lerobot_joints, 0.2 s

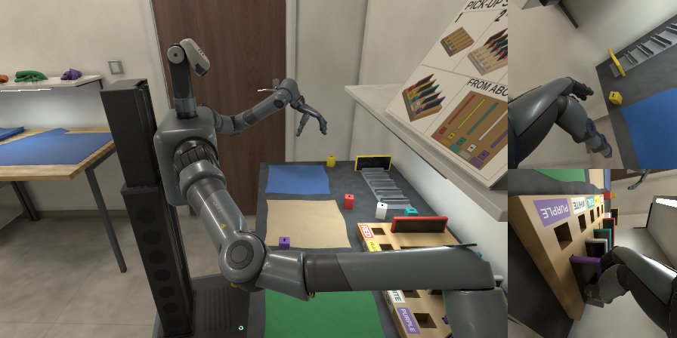R joints 22 69 4 64 110 -72 -120, 613 -582 860, 72 -9 -69, 14 99 2, 6, tips 17 35 124, 24 58 125, 6 58 125, -14 43 56. L joints 29 59 -11 128 51 -96 45, 549 258 952, 0 0 -100, -100 0 0, 96, tips 17 13 122, 29 -106 123, 6 -107 125, -18 -107 121. Torso joints 520. Base. Camera 140 -881 1379, 11 89 -45, 99 -15 -5
{"right_j1.pos": 21.6, "right_j2.pos": 69.2, "right_j3.pos": 4.0, "right_j4.pos": 63.5, "right_j5.pos": 110.2, "right_j6.pos": -72.4, "right_j7.pos": -119.9, "right_grip.pos": 6, "right_thumb_x.pos": 16.7, "right_thumb_y.pos": 35.3, "right_thumb_z.pos": 123.6, "right_index_x.pos": 24.5, "right_index_y.pos": 58.0, "right_index_z.pos": 124.6, "right_middle_x.pos": 5.6, "right_middle_y.pos": 57.8, "right_middle_z.pos": 124.8, "right_ring_x.pos": -13.6, "right_ring_y.pos": 43.2, "right_ring_z.pos": 56.3, "left_j1.pos": 29.3, "left_j2.pos": 59.2, "left_j3.pos": -11.0, "left_j4.pos": 127.8, "left_j5.pos": 51.1, "left_j6.pos": -95.7, "left_j7.pos": 44.9, "left_grip.pos": 100, "left_thumb_x.pos": 16.9, "left_thumb_y.pos": 12.6, "left_thumb_z.pos": 122.0, "left_index_x.pos": 29.1, "left_index_y.pos": -106.0, "left_index_z.pos": 123.5, "left_middle_x.pos": 5.6, "left_middle_y.pos": -106.9, "left_middle_z.pos": 124.6, "left_ring_x.pos": -18.0, "left_ring_y.pos": -107.0, "left_ring_z.pos": 121.0, "t1.pos": 519.9, "forward.pos": 0.0, "left.pos": 0.0, "turn_left.pos": 0.0}

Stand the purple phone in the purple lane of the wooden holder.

{"right_j1.pos": 21.7, "right_j2.pos": 69.1, "right_j3.pos": 3.9, "right_j4.pos": 63.4, "right_j5.pos": 110.2, "right_j6.pos": -72.4, "right_j7.pos": -120.0, "right_grip.pos": 7, "right_thumb_x.pos": 16.7, "right_thumb_y.pos": 34.3, "right_thumb_z.pos": 123.6, "right_index_x.pos": 24.5, "right_index_y.pos": 59.1, "right_index_z.pos": 124.7, "right_middle_x.pos": 5.6, "right_middle_y.pos": 58.9, "right_middle_z.pos": 124.8, "right_ring_x.pos": -13.5, "right_ring_y.pos": 43.2, "right_ring_z.pos": 56.4, "left_j1.pos": 29.3, "left_j2.pos": 59.2, "left_j3.pos": -11.1, "left_j4.pos": 127.7, "left_j5.pos": 51.0, "left_j6.pos": -95.7, "left_j7.pos": 45.0, "left_grip.pos": 100, "left_thumb_x.pos": 16.8, "left_thumb_y.pos": 12.6, "left_thumb_z.pos": 122.0, "left_index_x.pos": 29.1, "left_index_y.pos": -105.9, "left_index_z.pos": 123.5, "left_middle_x.pos": 5.6, "left_middle_y.pos": -106.9, "left_middle_z.pos": 124.6, "left_ring_x.pos": -18.0, "left_ring_y.pos": -107.0, "left_ring_z.pos": 121.0, "t1.pos": 519.9, "forward.pos": 0.0, "left.pos": 0.0, "turn_left.pos": 0.0}
